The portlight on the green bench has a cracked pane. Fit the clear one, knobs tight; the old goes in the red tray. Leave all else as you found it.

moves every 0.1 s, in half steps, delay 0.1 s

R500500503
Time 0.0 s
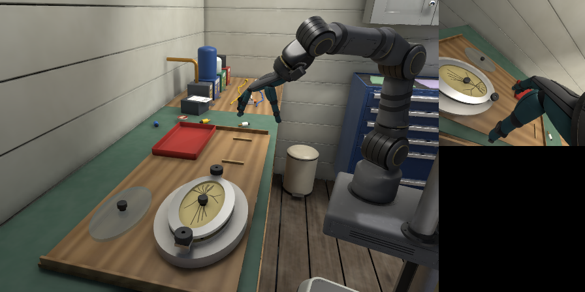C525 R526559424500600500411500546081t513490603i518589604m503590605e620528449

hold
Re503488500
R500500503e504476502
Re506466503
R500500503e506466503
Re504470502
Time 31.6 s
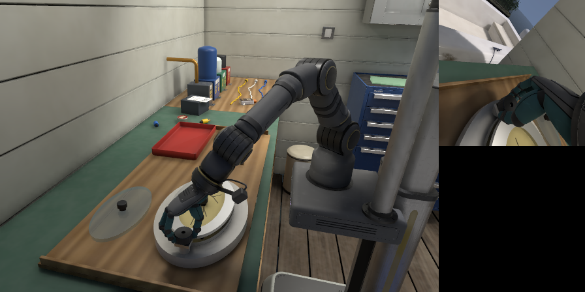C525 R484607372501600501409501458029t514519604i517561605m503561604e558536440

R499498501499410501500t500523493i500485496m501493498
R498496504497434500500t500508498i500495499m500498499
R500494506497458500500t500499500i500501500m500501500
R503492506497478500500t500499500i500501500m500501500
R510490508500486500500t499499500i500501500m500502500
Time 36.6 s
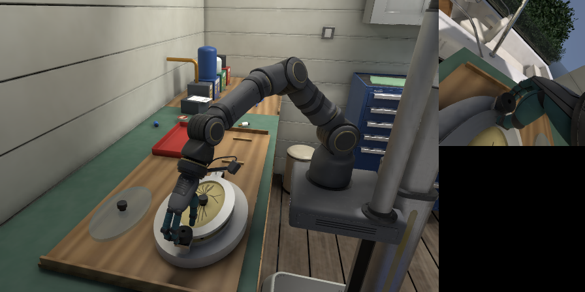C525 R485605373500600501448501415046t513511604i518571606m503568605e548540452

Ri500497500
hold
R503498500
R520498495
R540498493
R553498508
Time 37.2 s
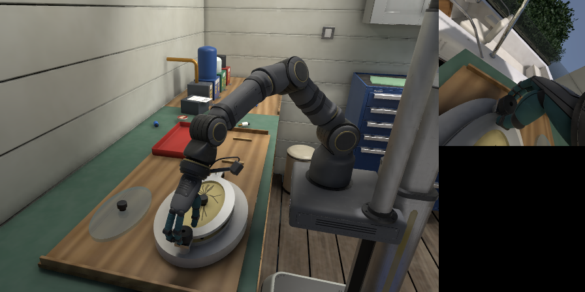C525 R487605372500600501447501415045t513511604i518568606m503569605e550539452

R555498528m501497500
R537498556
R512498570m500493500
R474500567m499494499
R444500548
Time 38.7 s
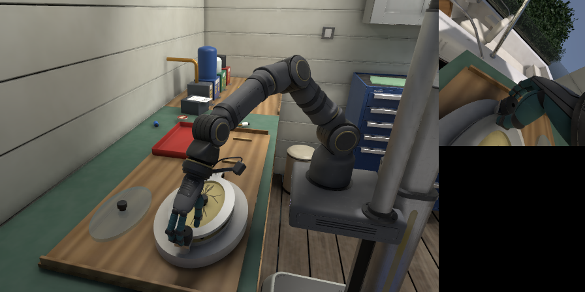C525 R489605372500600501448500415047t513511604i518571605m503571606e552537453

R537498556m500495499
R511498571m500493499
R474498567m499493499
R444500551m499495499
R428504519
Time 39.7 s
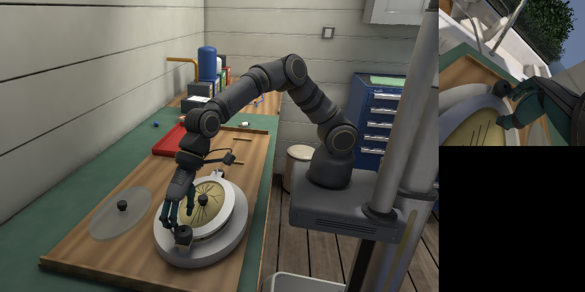C525 R481605377500600501447501415043t513511604i517567605m504567605e548541454

R550498463i502504500
R556496479
R558498504i500499501
R555498528i500497500
R537498556m500495499
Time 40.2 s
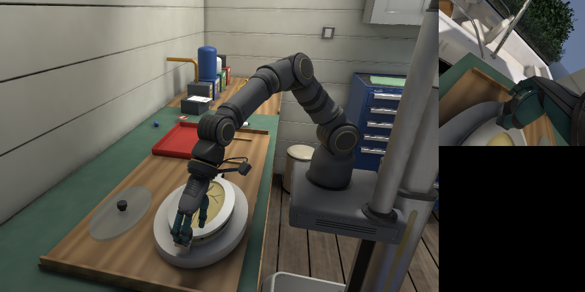C525 R493604373500600500448500415047t513511604i518570606m504572606e554535454

R511498571
R474498567m499494499
R444500548
R428504519
R430502491
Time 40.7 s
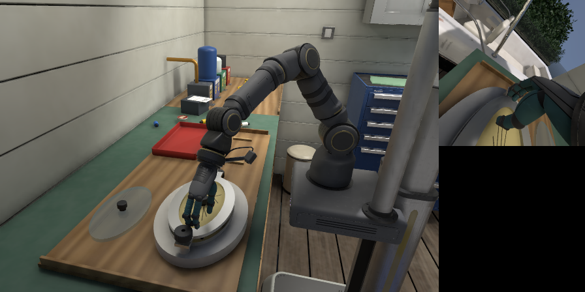C525 R490604385500600500448500415043t512511604i518568605m504565605e554535460

R451500464m500502500
R471500445i499506501
R504500442i500506501m500502501
R525500450t500503500i501500501m500499501
R523500469t500505500i501495500m500499500
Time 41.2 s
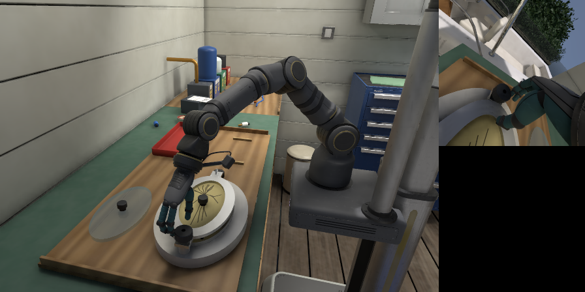C525 R482605376501600501447501415045t513511604i517570606m503567605e548540453

R508504485t501510499i500491499m500497499
R497504494t501514498i500490498m500496499
R496504498t501516497i500488498m500493499
R497502500t501513497
R497500500t501515496
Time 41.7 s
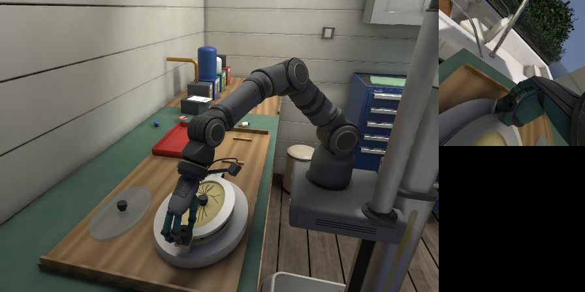C525 R484605372500600501448501415031t513518604i518562605m503562605e548541451

R499496501t501516496i499491498
R499492501
hold
hold
hold
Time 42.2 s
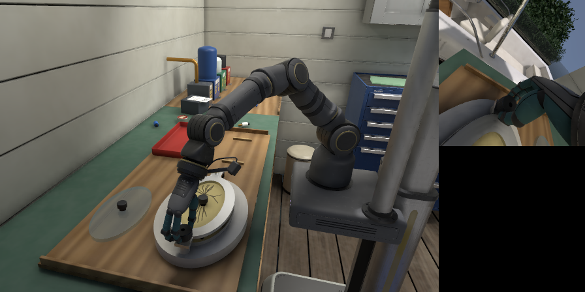C525 R484605372500600501448501415031t513518604i518561605m503562605e548541451

hold
R498472507499512501500
R496450520499526501500
R491450562499544501500
R486472607500554500500
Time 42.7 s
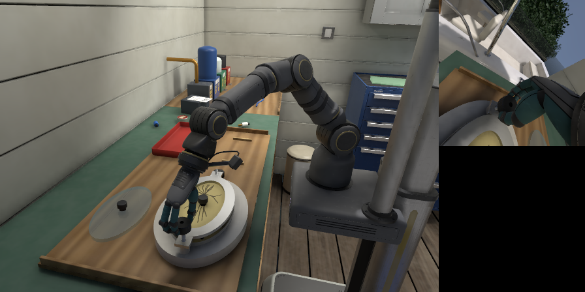C525 R483598376500600500436500423031t513518604i518562605m503562605e553536451

R481488639500562500500t500510498i500493499m501497499
R482494649501562499500t500511498
R480498651501562499500t500513497i500492498m501496499
R480500653500562500500t500514497i499490498
R480500653500562500500t501515497m500495499
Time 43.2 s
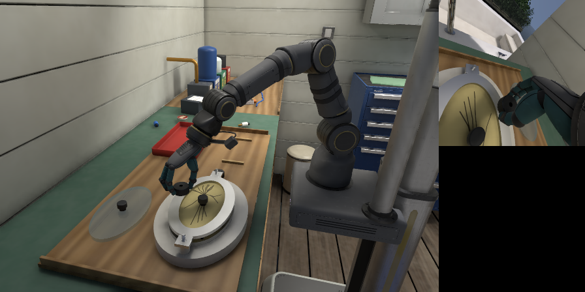C525 R479597409500600500407500462031t513518604i518562605m504563605e568526457

R480498653500562500500t501517496i499489498m500493499
R480502651501564499500
R482510646501566499500
R482532629501568499500
R486560610501568499500
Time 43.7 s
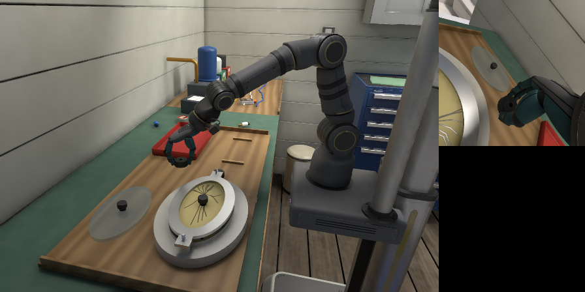C525 R475599442500600499401500513031t512519604i518562605m504562605e573524459

R489586575503564500500
R492596542503558500500e447526480
R496588517501544501500
R498570504501532501500
R500544500t502514497i499490498m500494498
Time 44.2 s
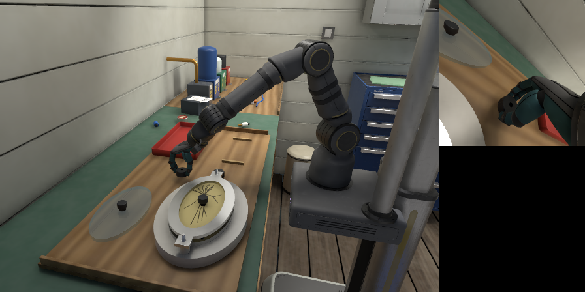C525 R474618453500600500415500552031t512519604i518562605m504562605e562529456

R500524500500508500500t501508499i500494499m500496499
Rt500503500i500498500m500499500
Rt499500500i500501500m500501500
Rt500499500i500502500m500502500
Ri500502500m500502500
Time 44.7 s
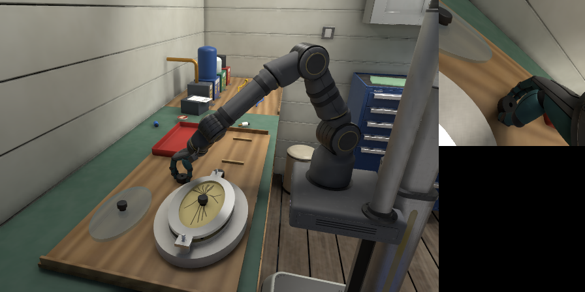C525 R474621453500600500417500556034t512516604i518563605m503563605e561531454

Rt500498500i500502500m500503500
Rt500495500i500505500m500505500
Rt500495500i500504500m500504500
Rm500502500
hold
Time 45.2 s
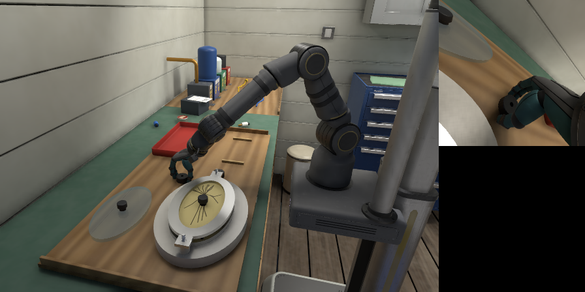C525 R474621452500600500417500555044t512511604i518568605m503568605e561531454

Rt500499500
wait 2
R500472500
R501444499
R506410483500502500500
R516396461500504500500t500502500i500498500m500497500
R530404426500506500500t501505500i500497500m500498500
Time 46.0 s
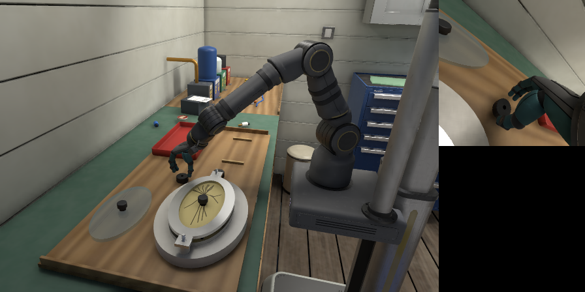C525 R474610451500600500417500556044t512511604i518568605m503568605e567527456

R543428396500506500500t500502500i500498500m500498500
R551460375500506500500t500506500i500496500m500498500
R554482370499506499500t500499500i499500500m500499500
R554496370
R551500378500504500500i500501500
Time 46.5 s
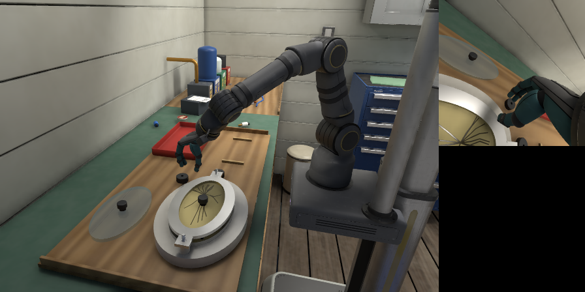C525 R486598422500600500420500560038t513514605i517565605m503565605e571526450

R542504400500504500500
R530508429
R515514462
R505516485
R500516500
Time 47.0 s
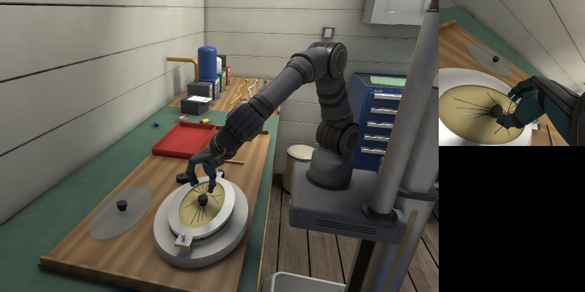C525 R492600406500600500421500562040t513513604i518565605m503565605e568529444

R500512503
R500508503
hold
hold
hold
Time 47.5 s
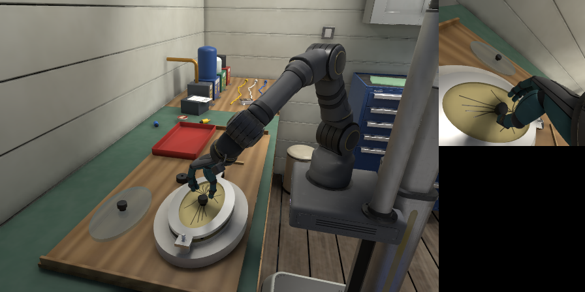C525 R492602406500600500421500561040t513513604i518565605m503565605e568529444

R498516504t500503500i500497500m500497500
R498534504t500506500m500498500
R500544503t500502500i500498500m500498500
R501538501t500506499i500496499m500497499
R501524501t500499500i500499500m500499500
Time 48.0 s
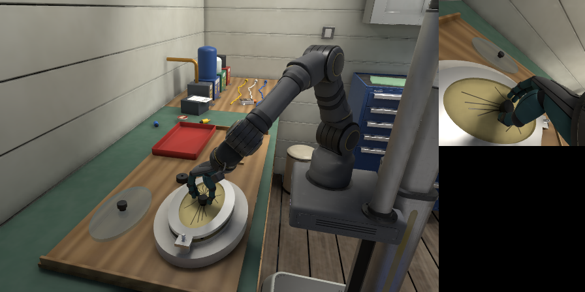C525 R492610406500600500421500561031t513518604i518561605m503562605e566530443

Rt500499500i500501500
Rm500501500
Rt500501500i500498500m500498500
Rt500507500i500492500m500492500
Rt500511500i500489500m500489500
Rt500511500i500488500m500489500
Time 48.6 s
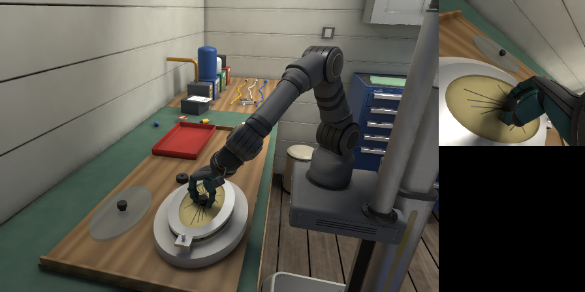C525 R492610406500600500421500561021t513522604i518556605m503556605e566531442

Rt500502499i500500499m500500499
Rt501510496i499497498m500499498
Rt502519493i499492496m501497497
Rt502519493i499490496m501495497
Rt502520494i500488497m501492498
Rt502519494i500488497
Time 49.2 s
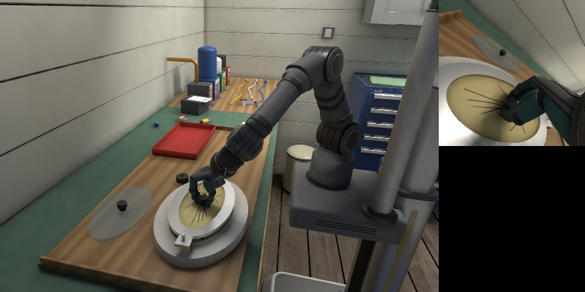C525 R492610406500600500421500561017t513524604i518553605m504555605e566531442

R498500504
Ri499489496
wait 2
R500496503
R500488503
R500474503
R499458501500500500500
R499448501
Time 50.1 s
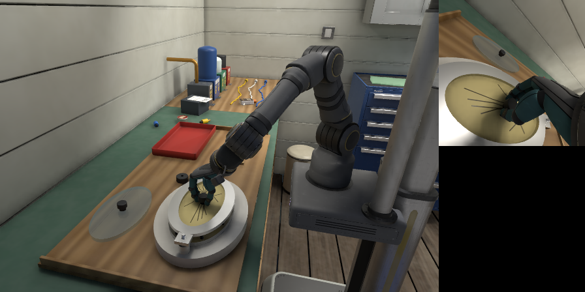C525 R492607406500600500421500561017t513524604i518553605m504555605e567530443

R500444500
R501454501
R500464503
R500480503
hold
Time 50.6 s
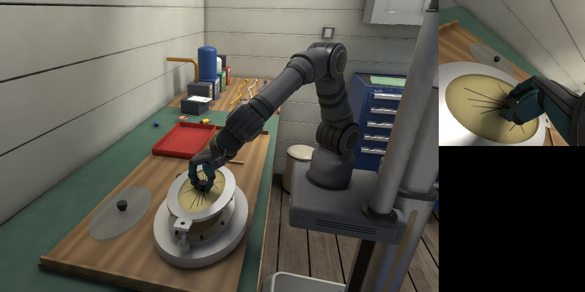C525 R492599406500600500421500561017t513524604i518553605m504555605e569529444

hold
hold
R496490525
R492484553
R487484590
R483488612
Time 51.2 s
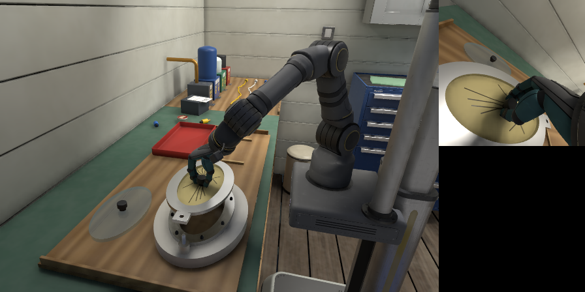C525 R491597414500600500421500561017t513524604i518553605m504555605e571527448

R480494626
R480496629
R480496629
R480494629503500500500
R480494629
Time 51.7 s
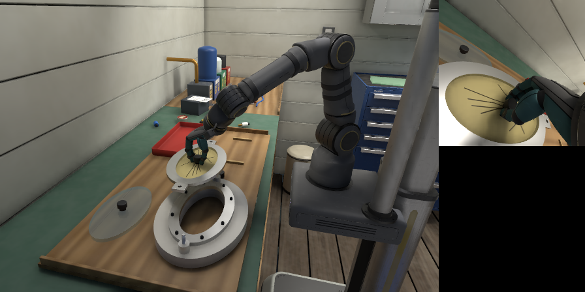C525 R486597446500600500421500561017t513524604i518553605m504555605e577523456

R480494629
R478496631
R478494631
R480496629
R478494628
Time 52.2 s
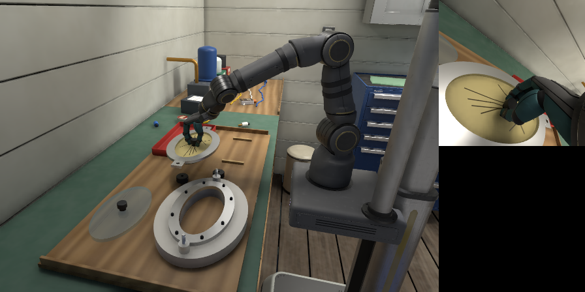C525 R481597473500600501421500561017t513524604i518553605m504555605e577523461

R478494628
R480494629
R480494629501502501500
R480496629
R478496628503500500500
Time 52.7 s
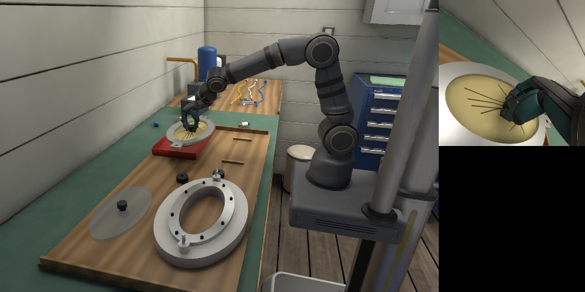C525 R476597506500600501422500562017t513524604i518553605m504555605e570526467

R480498626
R482510619
R484528607
R489546575
R494554538
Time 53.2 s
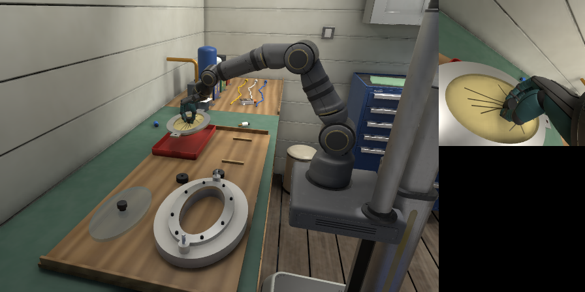C525 R472604529501600501421500562017t513524604i518553605m504555605e561532478

R499544511
R501526501
R501510499
R501504499
hold
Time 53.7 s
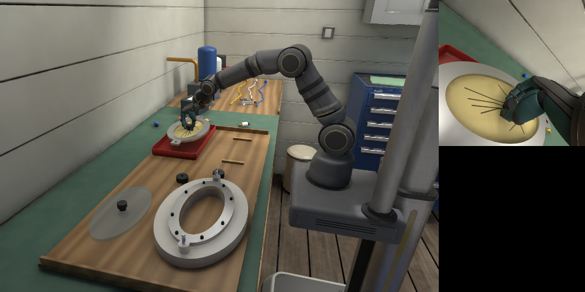C525 R473610530500600502421499562017t513524604i518553605m504555605e559534479

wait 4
R501494499
hold
Rm500492496
hold
hold
hold
